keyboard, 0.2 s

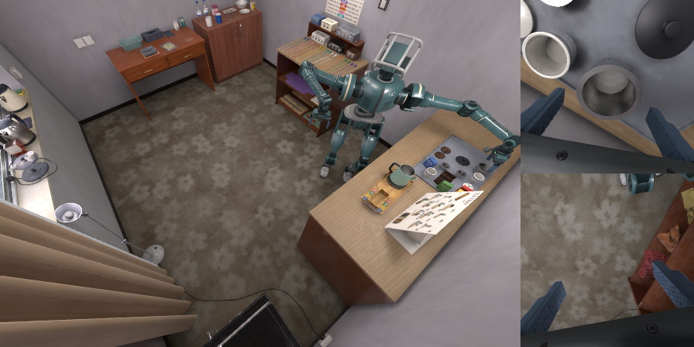R 384 1093 1112, 0 100 0, 95 0 -30, 110. L 1483 1194 818, 14 99 -9, 47 1 89, 103. Base. Camera 1298, -2 84 54, 100 3 0

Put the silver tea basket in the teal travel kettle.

L> d1
